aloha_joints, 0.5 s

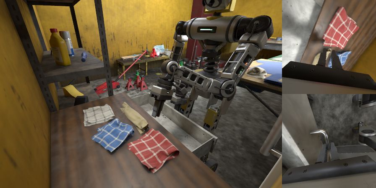R joints 6 11 -61 100 2 -83 -29, 275 6 735, 21 8 -97, -98 -1 -21, 12. L joints 33 1 -23 87 -1 -98 -53, 550 136 916, 39 11 -91, 88 25 41, 17. Torso joints 483. Base. Camera 854 518 1269, -45 -76 -46, -85 52 -2
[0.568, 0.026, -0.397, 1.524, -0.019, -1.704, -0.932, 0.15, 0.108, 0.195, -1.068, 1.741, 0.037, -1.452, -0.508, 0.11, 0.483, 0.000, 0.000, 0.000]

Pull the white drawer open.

[0.567, 0.026, -0.397, 1.525, -0.020, -1.705, -0.932, 0.15, 0.091, 0.198, -1.076, 1.761, 0.048, -1.483, -0.509, 0.06, 0.483, 0.000, 0.000, 0.000]
